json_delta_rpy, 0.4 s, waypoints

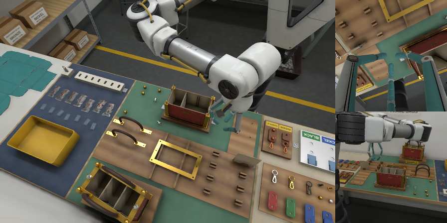R 425 -72 153, 0 -2 -100, -74 -68 2, 25, tips 0 -19 199, 16 9 199, -16 9 199. Base. Camera 773 -84 740, -44 -28 -86, -49 87 -4

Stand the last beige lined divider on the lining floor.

{"arm": {"position": {"x": 34.7, "y": 116.3, "z": -19.6}, "rotation": {"roll": 0.9, "pitch": 0.0, "yaw": -30.3}, "thumb": {"thumb_x": 0.0, "thumb_y": -0.1, "thumb_z": 0.0}, "index": {"index_x": -0.4, "index_y": -0.4, "index_z": -0.1}, "middle": {"middle_x": 0.4, "middle_y": -0.3, "middle_z": -0.1}}, "base": {"forward": 0.0, "left": 0.1, "turn_left": 0.0}}
